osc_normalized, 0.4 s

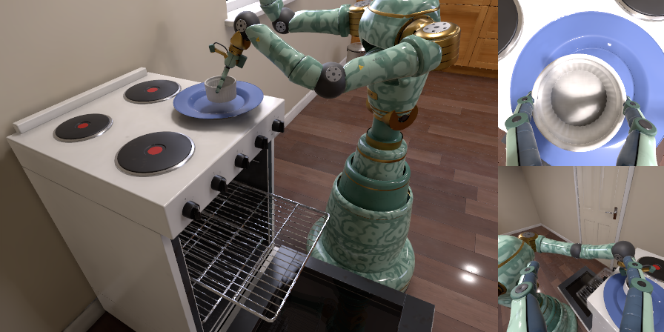R 367 -164 698, -7 97 -21, 100 7 -1, 83, tips 0 -50 96, 0 49 97. L 561 -27 435, 45 -16 -88, -32 -95 0, 82, tips 0 45 96, 0 -47 96. Camera 680 842 783, -17 -79 -59, -97 24 -5

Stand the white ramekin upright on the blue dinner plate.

[0.000, 0.000, 0.000, 0.000, 0.000, 0.000, -1.00, 0.000, 0.000, 0.000, 0.000, 0.000, 0.000, 0.018, -0.168, -0.013, 0.000, 0.000, 0.000, -0.60, 0.000, 0.000, 0.000, 0.000, 0.000, 0.000]
